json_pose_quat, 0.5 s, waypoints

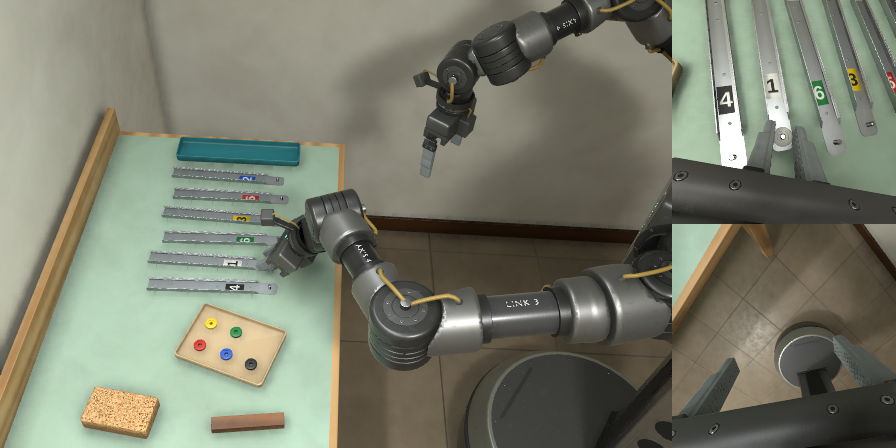R 521 82 173, 0 0 -100, 0 -100 0, 110. L 699 414 21, 59 14 -79, 24 -97 0, 21. Camera 159 1002 1050, 36 -55 -75, -80 -59 5
{"right": {"position": [0.521, 0.082, 0.173], "rotation": [0.000, 1.000, 0.000, 0.000], "gripper": 0.110}, "left": {"position": [0.699, 0.414, 0.021], "rotation": [0.038, -0.940, -0.115, -0.320], "gripper": 0.021}}

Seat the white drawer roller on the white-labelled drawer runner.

{"left": {"position": [0.699, 0.414, 0.017], "gripper": 0.033}}
